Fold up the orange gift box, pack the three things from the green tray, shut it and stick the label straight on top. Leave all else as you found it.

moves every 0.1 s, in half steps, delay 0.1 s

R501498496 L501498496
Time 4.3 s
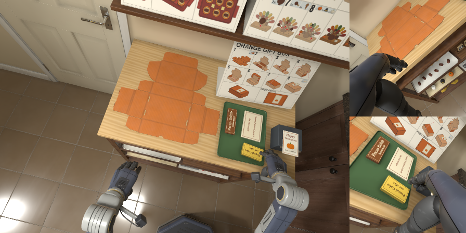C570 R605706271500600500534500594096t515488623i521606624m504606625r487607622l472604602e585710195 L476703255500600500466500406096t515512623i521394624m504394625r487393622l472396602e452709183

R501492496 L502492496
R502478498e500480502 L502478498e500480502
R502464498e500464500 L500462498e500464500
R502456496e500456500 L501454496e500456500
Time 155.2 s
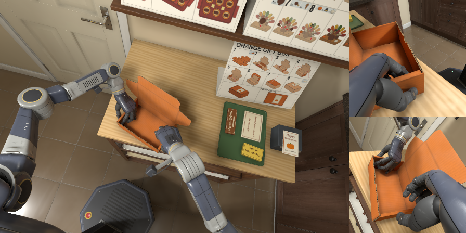C570 R503691291492599508466490593031t515524625i521570625m504569626r488570622l473572609e560678208 L457734327478587456417507555004t520462622i525444627m504442623r487444621l472413610e391676319

R490446503508534497500
R489444511508534497500
R486444516506534497500e495430552
R485444522504536499500e488424559
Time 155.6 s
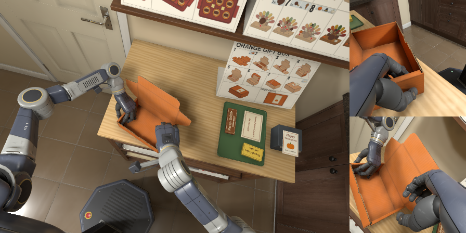C570 R501679292498599515491485598031t515524625i521570625m504569626r488570622l473572609e561667215 L457734327478587456417507555004t520462622i525444627m504442623r487444621l472413610e391676319

R486442526504536499500e480424560
R488444533504534499500
R494448544504534499500
R503458557506534499500
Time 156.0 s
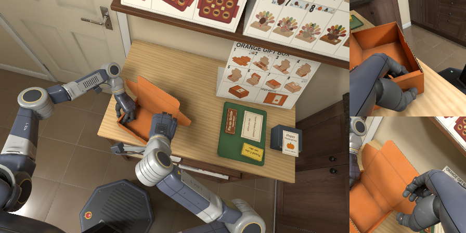C570 R499667298504598518518481597031t515524625i521570625m504569626r488570622l473572609e557650228 L457734327478587456417507555004t520462622i525444627m504442623r487444621l472413610e391676319

R515474573506532499500
R527488586504528499500e466474542
R534498593504524497500e469484538 Lt501477489
R537500591506522497500e469498540
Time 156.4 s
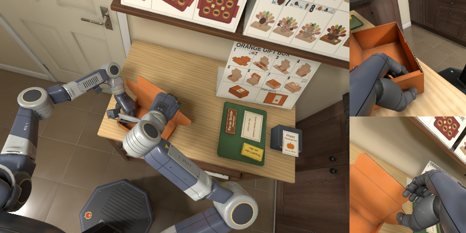C570 R502660315509598520541478589031t515524625i521570625m504569626r488570622l473572609e549641239 L457734327478587456417507555004t520462622i525444627m504442623r487444621l472413610e391676319

R532502581506518499500e471502537
R526504564504514499500e474498529
R514504534502508498500e486502516
R505502509
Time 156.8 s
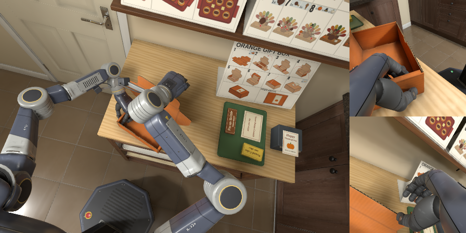C570 R509660333514597521553475581031t515524625i521570625m504569626r488570622l473572609e542640247 L457734327478587456417507555004t521462622i525444627m504442623r487444621l472413610e391676319

R500500498
hold
hold
hold
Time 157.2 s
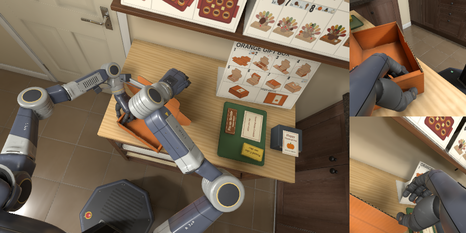C570 R510661334514597521554474580031t515524625i521570625m504569626r488570622l473572609e541640248 L457734327478587456417507555004t521462622i525444627m504442623r487444621l472413610e391676319

R499498496
R497498496
hold
hold
hold
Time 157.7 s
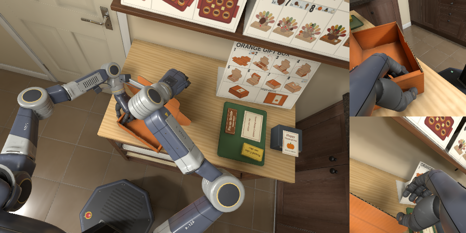C570 R510660334514597521554474581031t515524625i521570625m504569626r488570622l473572609e541640248 L457734327478587456417507555004t521462622i525444627m504442623r487444621l472413610e391676319

R495516491
R494532487
R496544487
R497548492
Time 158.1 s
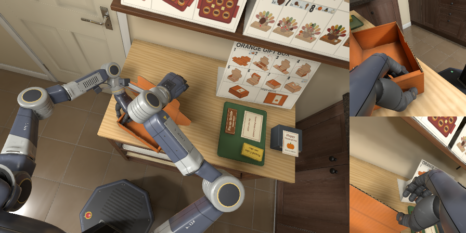C570 R509665332514597521553474581031t515524625i521570625m504569626r488570622l473572609e542642247 L457734327478587456417507555004t521462622i525444627m504442623r487444621l472413610e391676319

R497544496e506522499
R498538498e504514499
R499522496
hold
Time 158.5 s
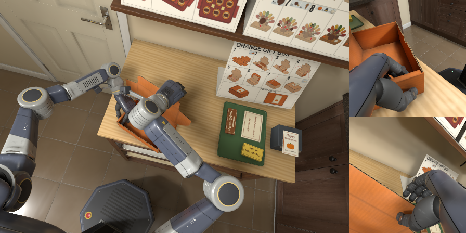C570 R508675332514597521553474581031t515524625i521570625m504569626r488570622l473572609e544646247 L457734327478587456417507555004t521462622i525444627m504442623r487444621l472413610e391676319

hold
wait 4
R500498500
hold
hold
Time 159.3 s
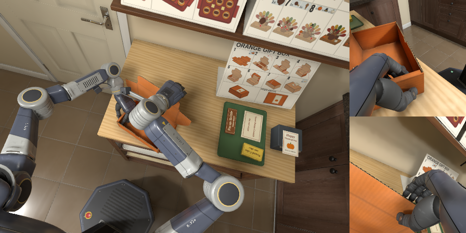C570 R508675332514597521554474581031t515524625i521570625m504569626r488570622l473572609e544647247 L457734327478587456417507555004t521462622i525444627m504442623r487444621l472413610e391676319

hold
Rt500507500i500495500m500494500r500495500l500495500
hold
Rt500507500i500494500m500494500r500495500l500495500
Rt500506500i500494500m500494500r500495500l500495500
Rt500506500i500494500m500494500r499495500l500495500
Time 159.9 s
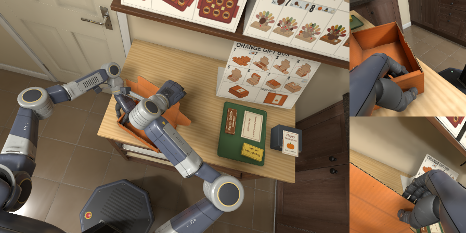C570 R508675332514597521553474581018t515530625i521564626m504563626r488565622l473567609e544647247 L457734327478587456417507555004t521462622i525444627m504442623r487444621l472413610e391676319

Rt500506500i500494500m500494500r499495500l500495500
Rt500506500i500494500m500494500r500495500l500495500
Rt500507499i500494499m500494499r500495500l500495500
Rt500506499i500494499m500495499r500495500l500495500
